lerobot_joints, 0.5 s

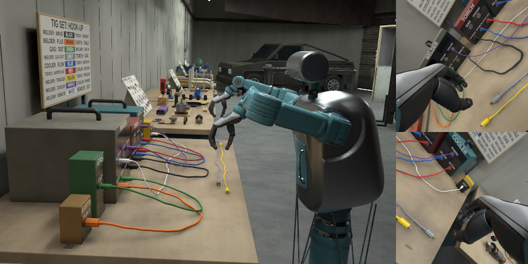R joints 70 93 -41 80 93 -65 -16, 494 -638 962, 3 -12 -99, 100 1 3, 29, tips 15 25 125, 24 69 125, 7 69 125. L joints 123 30 -90 126 68 -99 89, 490 105 962, 5 17 -98, -100 0 -5, 29, tips 15 -25 124, 24 -69 126, 6 -69 126. Torso joints 172. Base. Camera 539 1553 1324, 3 -98 -21, -100 -4 3
{"right_j1.pos": 70.5, "right_j2.pos": 93.1, "right_j3.pos": -41.2, "right_j4.pos": 79.6, "right_j5.pos": 92.6, "right_j6.pos": -65.2, "right_j7.pos": -15.9, "right_grip.pos": 30, "right_thumb_x.pos": 15.1, "right_thumb_y.pos": 24.7, "right_thumb_z.pos": 124.5, "right_index_x.pos": 23.9, "right_index_y.pos": 68.6, "right_index_z.pos": 125.5, "right_middle_x.pos": 6.6, "right_middle_y.pos": 69.3, "right_middle_z.pos": 125.0, "left_j1.pos": 122.7, "left_j2.pos": 30.4, "left_j3.pos": -90.3, "left_j4.pos": 125.8, "left_j5.pos": 68.1, "left_j6.pos": -99.4, "left_j7.pos": 89.4, "left_grip.pos": 31, "left_thumb_x.pos": 15.4, "left_thumb_y.pos": -24.6, "left_thumb_z.pos": 124.3, "left_index_x.pos": 23.9, "left_index_y.pos": -69.4, "left_index_z.pos": 125.8, "left_middle_x.pos": 6.4, "left_middle_y.pos": -68.7, "left_middle_z.pos": 125.8, "t1.pos": 172.0, "forward.pos": 0.0, "left.pos": 0.0, "turn_left.pos": 0.0}

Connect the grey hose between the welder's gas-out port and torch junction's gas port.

{"right_j1.pos": 63.2, "right_j2.pos": 95.6, "right_j3.pos": -51.9, "right_j4.pos": 81.4, "right_j5.pos": 98.4, "right_j6.pos": -47.8, "right_j7.pos": -17.3, "right_grip.pos": 31, "right_thumb_x.pos": 15.0, "right_thumb_y.pos": 24.5, "right_thumb_z.pos": 124.5, "right_index_x.pos": 23.9, "right_index_y.pos": 68.6, "right_index_z.pos": 125.5, "right_middle_x.pos": 6.6, "right_middle_y.pos": 69.4, "right_middle_z.pos": 124.9, "left_j1.pos": 114.5, "left_j2.pos": 29.5, "left_j3.pos": -98.8, "left_j4.pos": 127.3, "left_j5.pos": 55.6, "left_j6.pos": -95.4, "left_j7.pos": 94.5, "left_grip.pos": 31, "left_thumb_x.pos": 16.0, "left_thumb_y.pos": -24.4, "left_thumb_z.pos": 124.2, "left_index_x.pos": 23.9, "left_index_y.pos": -69.4, "left_index_z.pos": 125.8, "left_middle_x.pos": 6.4, "left_middle_y.pos": -68.8, "left_middle_z.pos": 125.7, "t1.pos": 171.6, "forward.pos": 0.1, "left.pos": 0.1, "turn_left.pos": 0.0}
